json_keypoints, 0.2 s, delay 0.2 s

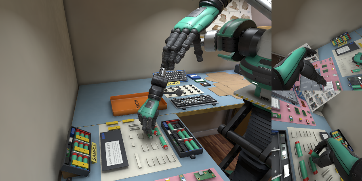R 510 -193 52, 2 2 -100, 86 51 3, 13, tips 15 32 124, 23 61 125, 7 61 125, -10 41 58, -21 40 53. L 519 -10 408, 0 0 -100, -100 0 0, 96, tips 15 12 123, 21 -106 124, 4 -106 125, -13 -107 122, -28 -104 102. Base. Camera 833 347 531, -39 -82 -41, -90 44 -3
{"right": {"points": [507.8, -196.0, 172.1, 495.9, -201.7, 51.7, 524.6, -184.7, 52.6], "thumb": [15.2, 32.4, 124.3], "index": [23.4, 60.9, 124.9], "middle": [6.6, 60.6, 125.2], "ring": [-9.6, 41.0, 58.2], "little": [-21.3, 40.3, 52.7]}, "left": {"points": [518.9, -9.6, 528.4, 460.9, -9.6, 408.4, 576.9, -9.6, 408.4], "thumb": [15.0, 12.0, 123.1], "index": [21.1, -105.7, 124.2], "middle": [4.0, -106.2, 125.3], "ring": [-12.6, -106.9, 121.5], "little": [-28.1, -104.4, 102.2]}, "base": [0.0, 0.0, 0.000]}

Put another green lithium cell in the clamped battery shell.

{"right": {"points": [485.8, -172.4, 172.9, 482.3, -172.8, 52.5, 490.8, -154.4, 53.9], "thumb": [16.0, 44.9, 120.4], "index": [22.5, 55.2, 123.0], "middle": [6.2, 53.7, 122.3], "ring": [-10.5, 42.6, 56.1], "little": [-21.4, 41.5, 51.3]}, "left": {"points": [518.8, -9.4, 528.2, 460.8, -9.3, 408.2, 576.8, -9.4, 408.2]}, "base": [0.1, -0.1, 0.000]}
